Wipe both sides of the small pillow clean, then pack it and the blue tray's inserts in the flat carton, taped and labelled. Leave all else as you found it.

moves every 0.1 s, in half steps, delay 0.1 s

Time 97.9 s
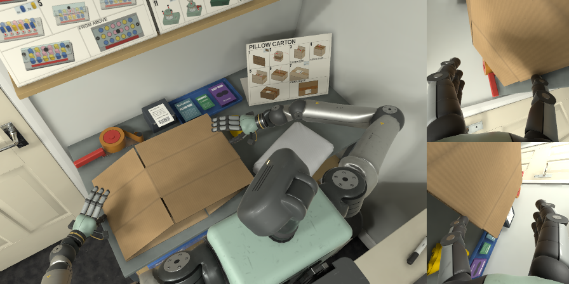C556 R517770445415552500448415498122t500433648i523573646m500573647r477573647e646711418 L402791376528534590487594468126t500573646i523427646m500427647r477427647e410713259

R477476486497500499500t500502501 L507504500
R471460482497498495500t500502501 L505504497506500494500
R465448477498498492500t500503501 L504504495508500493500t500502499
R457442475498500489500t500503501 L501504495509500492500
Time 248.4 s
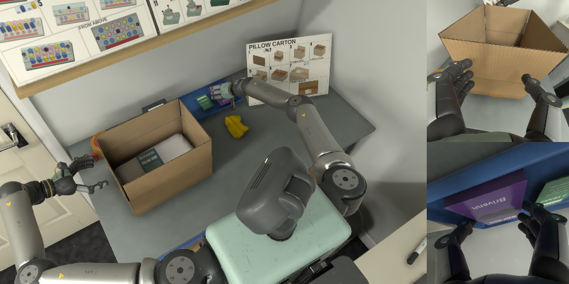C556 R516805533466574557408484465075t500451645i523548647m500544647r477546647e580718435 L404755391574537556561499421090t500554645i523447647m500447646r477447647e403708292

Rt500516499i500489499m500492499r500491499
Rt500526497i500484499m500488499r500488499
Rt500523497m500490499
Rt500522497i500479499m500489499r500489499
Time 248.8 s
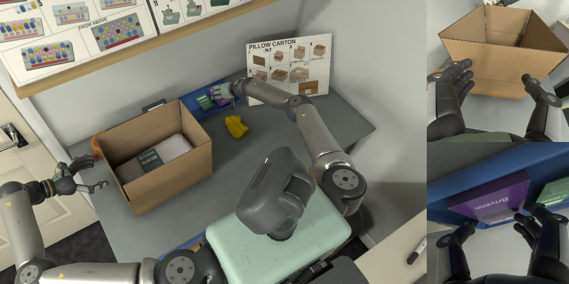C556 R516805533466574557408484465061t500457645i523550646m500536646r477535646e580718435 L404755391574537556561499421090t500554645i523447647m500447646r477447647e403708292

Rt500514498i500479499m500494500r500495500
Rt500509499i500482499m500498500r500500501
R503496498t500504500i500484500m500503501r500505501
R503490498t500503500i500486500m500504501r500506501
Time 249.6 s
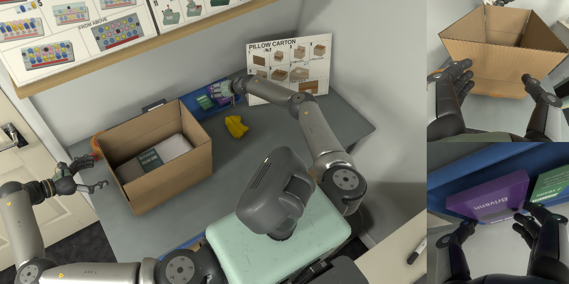C556 R516801532466574557408484466066t500454645i523549647m500537647r477535646e582715435 L404755391574537556561499421090t500554645i523447647m500447646r477447647e403708292

R486430453497504499500t500505500i500489500m500499500r500501500
R475420435497504499500t500508500i500488500m500498500r500499500
R472414426495504499500t500509500i500487500m500497500r500498500e515438502
R470410422493506497500e503436498
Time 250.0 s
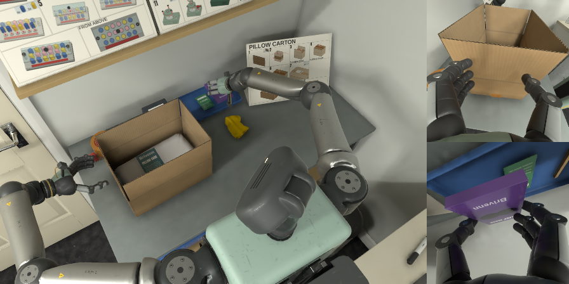C556 R511785521467575557407483468065t500453645i523548647m500536647r477536646e591704437 L404755391574537556561499421090t500554645i523447647m500447646r477447647e403708292

R469408421495506499500i500488500e499446498
R468408419495506499500t500508500i500489500e494448494
R471412420493506497500t500506500m500501500e481448492
R468410419492504498500t500505500i500489500r500501500e480452491
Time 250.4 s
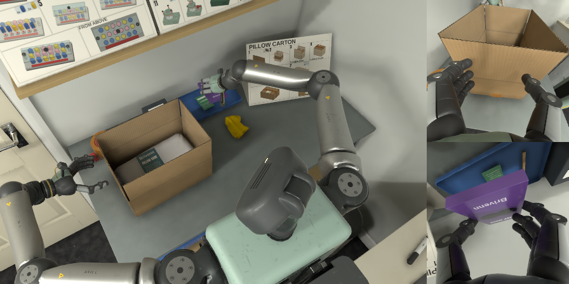C556 R504765504470578555405483473063t500454645i523548647m500534647r477535646e593691436 L404755391574537556561499421090t500554645i523447647m500447646r477447647e403708292

R468410419491502501500i500490500e482452490
R471414420489500502500t500504500m500501500e481452488
R470418418488498503500t500505500e478454487
R466424416487496501500t500506500i500489500
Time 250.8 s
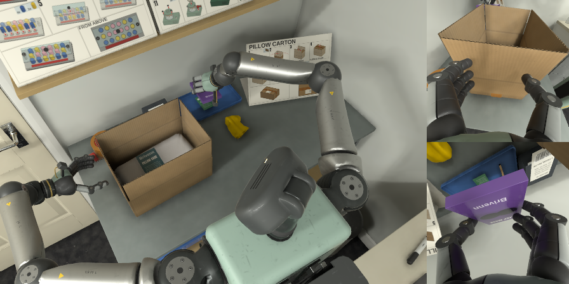C556 R497746486470581550405481474064t500453645i523548647m500535647r477535646e590680434 L404755391574537556561499421090t500554645i523447647m500447646r477447647e403708292

R455436413487496498500t500507500
R445452407491494496500e436448475
R435466403493494492500e423432460
R430472402494494490500e409424445
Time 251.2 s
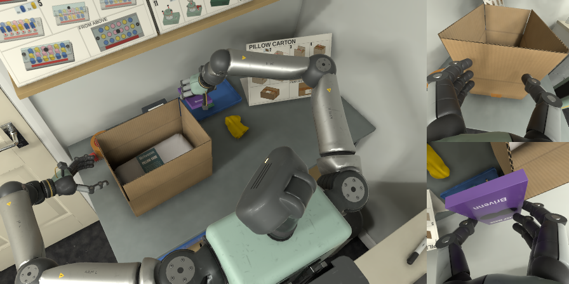C556 R486734467469585543406480472064t500453645i523548647m500535647r477536646e582670430 L404755391574537556561499421090t500554645i523447647m500447646r477447647e403708292

R432482406494494490500e408434439
R436490412496494489500e411456441
R445510423494494490500e418486456
R456538442495496491500
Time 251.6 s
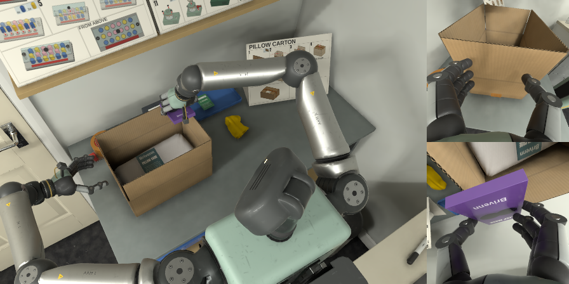C556 R470731446475589539406487468065t500453645i523548647m500535647r477536646e564656418 L404755391574537556561499421090t500554645i523447647m500447646r477447647e403708292

R469570463495498496500
R479596480496498498500
R487610489496500498500
R490610492496500498500e464562510
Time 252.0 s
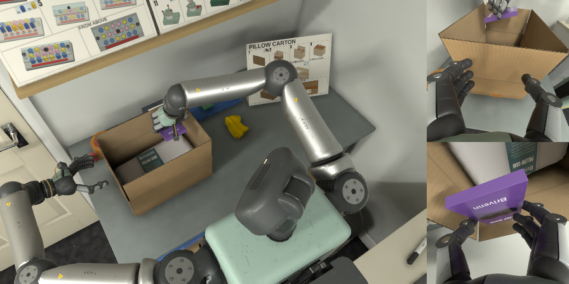C556 R463752439479591535406491468065t500453645i523548647m500535647r477536646e549666416 L404755391574537556561499421090t500554645i523447647m500447646r477447647e403708292

R491600493e471562510
R495586496498500501500e478560511
R501576497e482556509
R502564499e484546505
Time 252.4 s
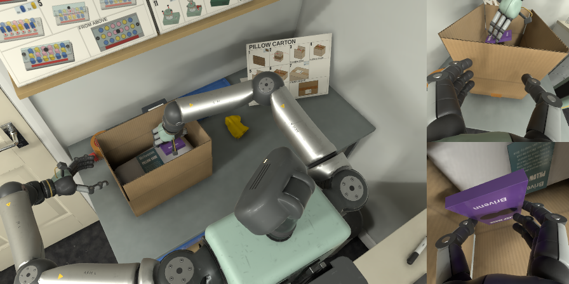C556 R461770438480592533406491468065t500453645i523548647m500535647r477536646e545675418 L404755391574537556561499421090t500554645i523447647m500447646r477447647e403708292

R503556501
R503546501
R502536499
R502524499
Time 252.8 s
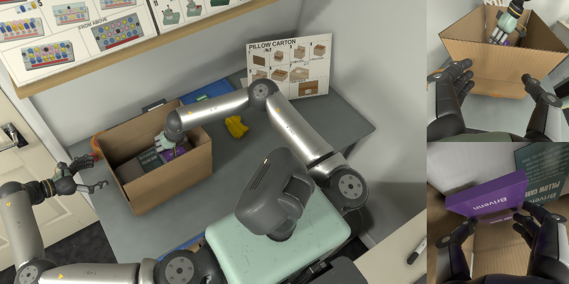C556 R461782438479592533406491468065t500453645i523548647m500535647r477536646e543683419 L404755391574537556561499421090t500554645i523447647m500447646r477447647e403708292

R502512499
hold
Rt500508500m500499500r500499500
hold
hold
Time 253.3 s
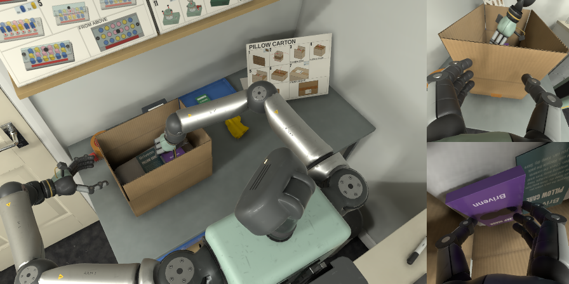C556 R461785438479592533406490468065t500453645i523548647m500536646r477535646e543686419 L404755391574537556561499421090t500554645i523447647m500447646r477447647e403708292

Rt500504500i500494500
Rt500499500i500499500m500499500r500501500
Ri500501500m500501500
Rt500499500r500502500
Rt500499500i500501500m500502500r500502500
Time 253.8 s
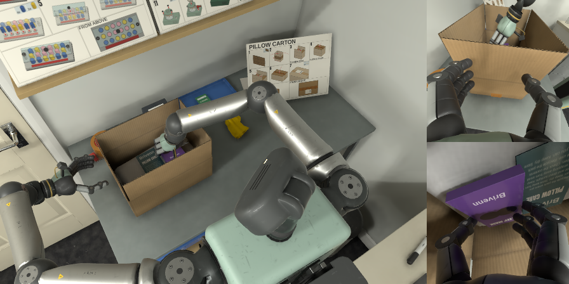C556 R461785438479592533406490468066t500452645i523549647m500536646r477535646e543686419 L404755391574537556561499421090t500554645i523447647m500447646r477447647e403708292

Rt500499500i500501500m500503500r500503500
Rt500495500i500505500m500506500r500506500
Rt500493500i500506500m500510500r500510500
Rt500496500i500504500m500512500r500512500
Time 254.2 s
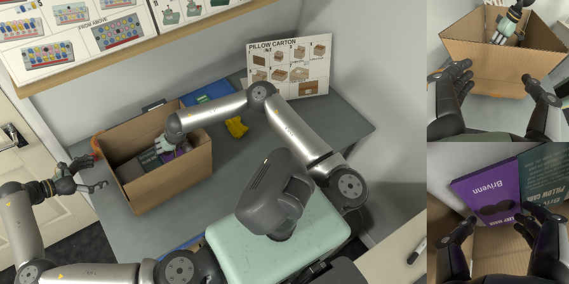C556 R461785438479592533406490468070t500451645i523551647m500538646r477538646e543686419 L404755391574537556561499421090t500554645i523447647m500447646r477447647e403708292

Rt500499500i500501500m500509500
Rt500502500i500499500r500505500
Ri500498500
Ri500497500
